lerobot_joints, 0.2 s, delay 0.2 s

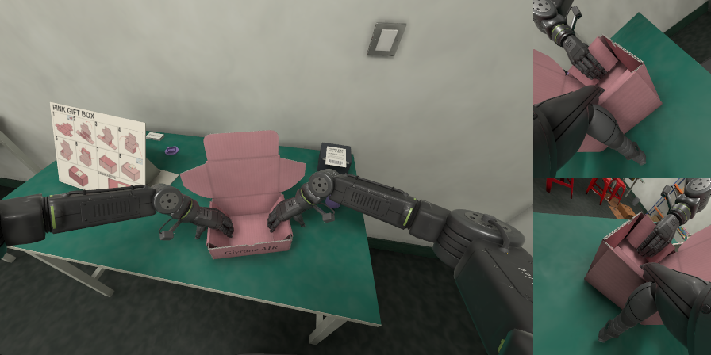R joints 61 35 -81 87 94 -58 -55, 482 -62 28, 2 -4 -100, -12 99 -5, 81, tips 13 -10 103, 18 89 104, 3 90 105, -10 90 102, -24 88 86. L joints 79 53 -109 101 105 -36 -50, 453 162 25, 0 4 -100, -13 99 4, 81, tips 13 10 103, 18 -89 104, 4 -89 105, -10 -90 102, -23 -88 86. Torso joints 731. Base. Camera 131 2 603, 70 0 -71, 0 -100 0
{"right_j1.pos": 61.0, "right_j2.pos": 34.5, "right_j3.pos": -80.8, "right_j4.pos": 87.1, "right_j5.pos": 93.9, "right_j6.pos": -58.0, "right_j7.pos": -54.6, "right_grip.pos": 100, "right_thumb_x.pos": 12.6, "right_thumb_y.pos": -10.1, "right_thumb_z.pos": 103.3, "right_index_x.pos": 17.6, "right_index_y.pos": 89.4, "right_index_z.pos": 103.7, "right_middle_x.pos": 3.3, "right_middle_y.pos": 89.8, "right_middle_z.pos": 105.4, "right_ring_x.pos": -10.3, "right_ring_y.pos": 90.2, "right_ring_z.pos": 101.9, "right_little_x.pos": -24.3, "right_little_y.pos": 87.9, "right_little_z.pos": 85.8, "left_j1.pos": 78.8, "left_j2.pos": 52.8, "left_j3.pos": -109.5, "left_j4.pos": 100.6, "left_j5.pos": 105.3, "left_j6.pos": -36.2, "left_j7.pos": -49.7, "left_grip.pos": 100, "left_thumb_x.pos": 12.8, "left_thumb_y.pos": 10.3, "left_thumb_z.pos": 103.3, "left_index_x.pos": 17.8, "left_index_y.pos": -89.4, "left_index_z.pos": 104.1, "left_middle_x.pos": 3.6, "left_middle_y.pos": -88.8, "left_middle_z.pos": 105.5, "left_ring_x.pos": -10.3, "left_ring_y.pos": -90.0, "left_ring_z.pos": 102.1, "left_little_x.pos": -23.4, "left_little_y.pos": -88.1, "left_little_z.pos": 85.6, "t1.pos": 730.8, "forward.pos": 0.0, "left.pos": 0.0, "turn_left.pos": 0.0}

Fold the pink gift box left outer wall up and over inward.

{"right_j1.pos": 60.5, "right_j2.pos": 32.7, "right_j3.pos": -81.6, "right_j4.pos": 84.7, "right_j5.pos": 93.1, "right_j6.pos": -57.9, "right_j7.pos": -54.7, "right_grip.pos": 100, "right_thumb_x.pos": 13.1, "right_thumb_y.pos": -9.7, "right_thumb_z.pos": 103.5, "right_index_x.pos": 17.6, "right_index_y.pos": 89.4, "right_index_z.pos": 103.7, "right_middle_x.pos": 3.3, "right_middle_y.pos": 89.9, "right_middle_z.pos": 105.1, "right_ring_x.pos": -10.5, "right_ring_y.pos": 91.2, "right_ring_z.pos": 102.2, "right_little_x.pos": -24.0, "right_little_y.pos": 88.1, "right_little_z.pos": 85.7, "left_j1.pos": 78.8, "left_j2.pos": 50.3, "left_j3.pos": -110.8, "left_j4.pos": 98.7, "left_j5.pos": 104.4, "left_j6.pos": -36.2, "left_j7.pos": -48.1, "left_grip.pos": 100, "left_thumb_x.pos": 12.8, "left_thumb_y.pos": 10.4, "left_thumb_z.pos": 103.4, "left_index_x.pos": 17.8, "left_index_y.pos": -89.9, "left_index_z.pos": 104.0, "left_middle_x.pos": 3.6, "left_middle_y.pos": -88.4, "left_middle_z.pos": 105.0, "left_ring_x.pos": -10.3, "left_ring_y.pos": -90.1, "left_ring_z.pos": 102.0, "left_little_x.pos": -23.1, "left_little_y.pos": -87.5, "left_little_z.pos": 86.4, "t1.pos": 729.1, "forward.pos": -0.1, "left.pos": 0.2, "turn_left.pos": 0.0}
